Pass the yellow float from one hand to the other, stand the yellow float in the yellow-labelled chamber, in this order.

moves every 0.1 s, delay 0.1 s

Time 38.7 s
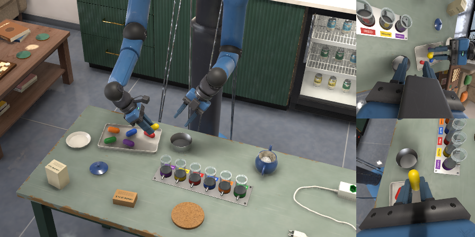C539 R476821630564577494494498400024e455756709 L501805625441580487424450541043e557775708

R509489496500502489500 L472500506498498511500
R507494497500501492500 L480501503499499507500
R504498498500501496500 L489501502
R501499499
hold
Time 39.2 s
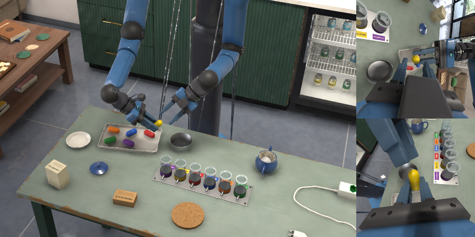C539 R480816629576564492490500401024e453754707 L488805629430569483431439539043e559775712

hold
L494505499
L489510497500500499500
L488510496
L490509497499500500460
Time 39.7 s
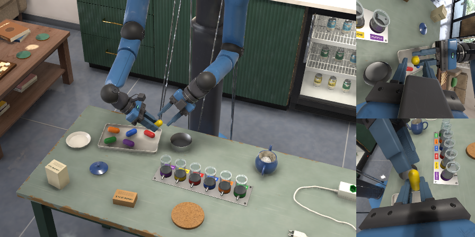C539 R480816629576564492489500401024e453754708 L486807628430569483431439539043e559775711

L493507498499499500460
L496503500500499500460
L499501501
L500500500500500500470
R500500500
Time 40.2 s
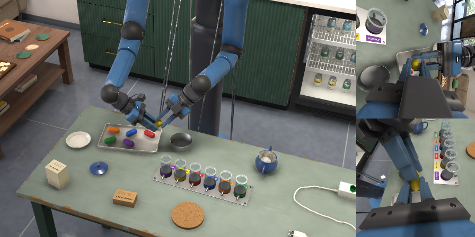C539 R480816629576564492490500401024e453754708 L482810627430569482430440539024e558775709

hold
hold
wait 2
R500500500500500500514
hold
R500500500
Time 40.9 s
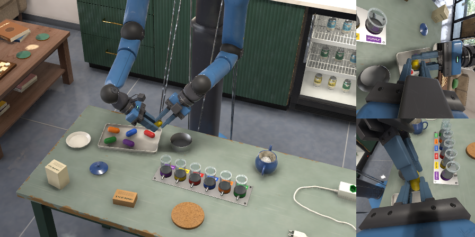C539 R480816629576564492490500401024e453754707 L482810627430569482430440539024e558775709

hold
hold
hold
R494494501500500500522 L503499497500500498500
R481483503 L507498492500500495500
R470474504500500500540 L511498484499500491500
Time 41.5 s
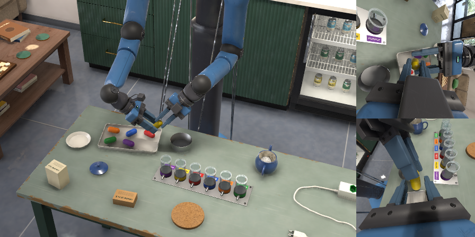C539 R479815629576564492489500401052e452754708 L483810627431570482430441539024e558775709

R464470504500500500534 L514498476498500487500
R467472503 L515499472499500484500
R475479502 L516500470499500484500
R485487501 L517501469498500484500
L517502470498500484500
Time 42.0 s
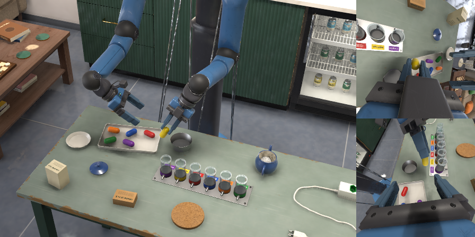C539 R462801631576564491489500401094e446754710 L490809614449584481418460540024e552775697

L516502470498500483500
L516502470498500483500
L515503471499500484500
L514505472499500485500
L512505476498500488500
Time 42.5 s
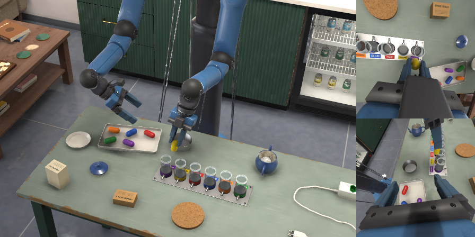C539 R461800631576564492489500401094e445754710 L499811597477595478410488541024e545771681

L509506482499500493500
L506505489499500496500
L503501495
hold
hold
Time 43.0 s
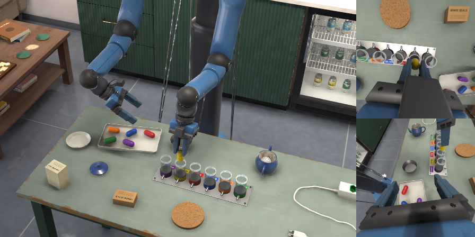C539 R461800630576564492489500401094e445754710 L503814588490597477409500542024e542768674

hold
L500508499
L500517499
L501522499
R500499500 L501522500
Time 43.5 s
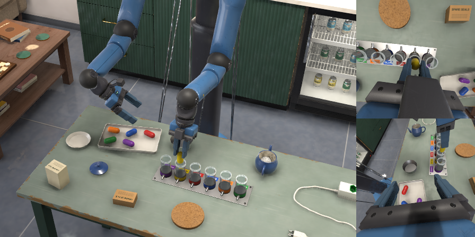C539 R461800631576564492489500401094e445754710 L503816588490597476409500542024e542768674

L500517500
L500510501
hold
hold
hold
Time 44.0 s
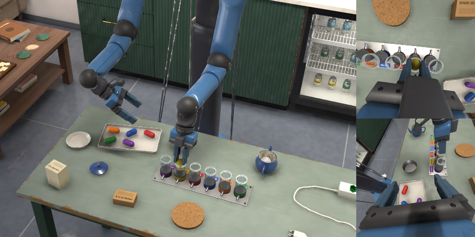C539 R461800630576564492489500401094e445754710 L503825588489597476409500542024e542769675

L500500500
L500500500500500500512
hold
hold
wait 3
L500497500500500500524
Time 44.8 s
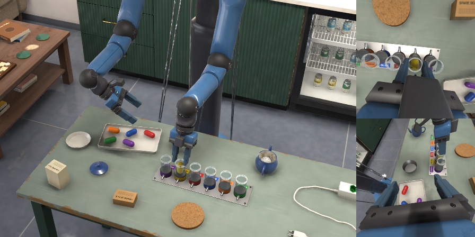C539 R461800631576564492489500401094e445754710 L503825588489597476409500542036e542769675

L500486501
L501472502500500500540
L502462504500500500534
L503457505
L502465505
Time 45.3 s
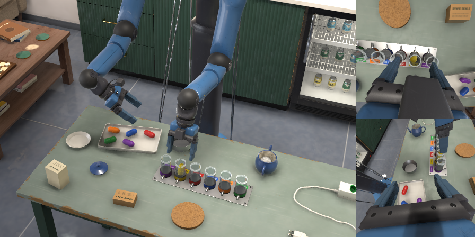C539 R461800630576564492489500401094e445754710 L503817589489597476409500542081e543769675

L502476504
L501488502
hold
L500500500
hold
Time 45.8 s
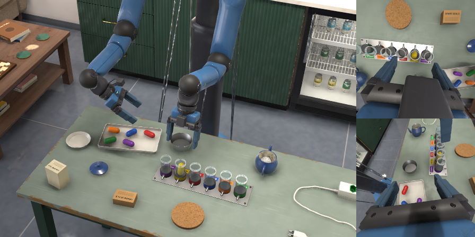C539 R461800631576564492489500401094e445754710 L504803590489597476409500542094e542769674

hold
hold
hold
hold
hold
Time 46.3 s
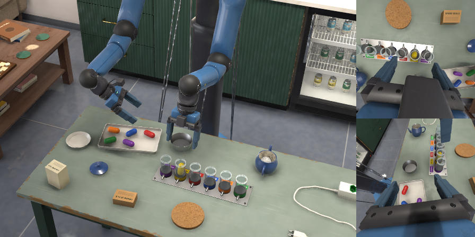C539 R461800631576564492489500401094e445754710 L504803591489597476409500542094e542769674

hold
hold
